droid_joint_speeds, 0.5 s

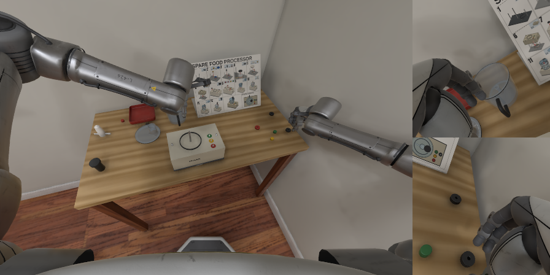R joints 35 65 -54 95 35 -51 64, 685 -448 84, 1 1 -100, 98 -22 1, 38, tips 14 24 134, 25 78 135, 7 78 135, -11 43 72. L joints 92 47 -100 119 53 -83 123, 639 102 243, 0 0 -100, -92 -39 0, 71, tips 11 -7 134, 26 -94 136, 7 -95 135, -11 -43 71. Torso joints 833. Base. Head 0 52. Camera 132 -2 685, 62 0 -79, 0 -100 0

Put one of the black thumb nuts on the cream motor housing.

[-0.04, -0.03, 0.03, -0.09, -0.06, -0.02, 0.08, 0.63, 0.000, 0.000, 0.000, 0.000, 0.000, 0.000, 0.000, 0.000, 0.000, 0.000, 0.000, 0.000, 0.00, 0.00, 0.00, 0.00, 0.00, 0.00, 0.00, 0.32, 0.000, 0.000, 0.000, 0.000, 0.000, 0.000, 0.000, 0.000, 0.000, 0.000, 0.000, 0.000, 0.000, 0.000, 0.000, 0.000, 0.00, 0.00]
